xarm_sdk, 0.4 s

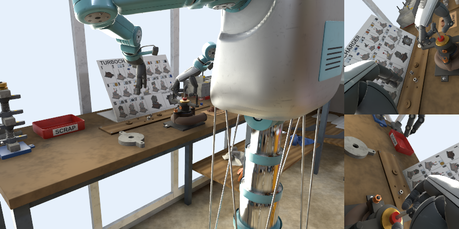R 388 -10 120, 0 0 -100, 78 63 0, 15, tips 17 26 106, 17 68 108, 6 44 74. L 408 210 190, -1 0 -100, -69 72 1, 96, tips 15 12 123, 24 -106 124, 7 -106 125. Base. Camera -414 838 406, 69 -66 -30, -69 -72 0
right.set_servo_cartesian([388.0, -9.6, 120.1, 179.9, -0.2, 129.2])
right.set_gripper_position(135)
right.move_thumb(17.0, 25.9, 106.2)
right.move_index(17.1, 68.4, 107.6)
right.move_middle(6.3, 43.8, 73.9)
left.set_servo_cartesian([408.4, 209.7, 189.8, 179.7, -0.1, -136.1])
left.set_gripper_position(850)
left.move_thumb(14.9, 12.3, 122.8)
left.move_index(24.1, -106.1, 124.2)
left.move_middle(6.7, -106.3, 125.4)
base.move(0.0, 0.0, 0.0)

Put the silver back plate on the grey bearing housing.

right.set_servo_cartesian([389.1, -22.7, 164.6, 179.8, -0.1, 129.4])
right.set_gripper_position(132)
right.move_thumb(16.9, 25.8, 106.2)
right.move_index(17.1, 68.4, 107.5)
right.move_middle(6.3, 43.7, 73.4)
left.set_servo_cartesian([396.0, 260.3, 101.5, 180.0, -0.1, -138.5])
left.set_gripper_position(846)
left.move_thumb(15.0, 12.5, 122.7)
left.move_index(24.0, -106.1, 124.4)
left.move_middle(6.6, -106.7, 125.3)
base.move(-0.1, 0.0, 0.0)
